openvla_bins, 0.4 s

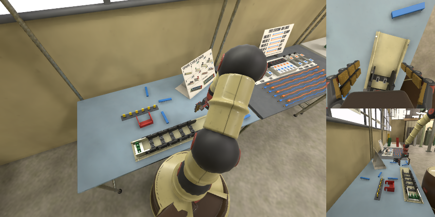R 303 59 971, -1 60 80, 62 63 -47, 125. Base. Camera 1732, 0 -59 -81

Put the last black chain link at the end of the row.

204 83 161 129 75 55 241 128 128 128
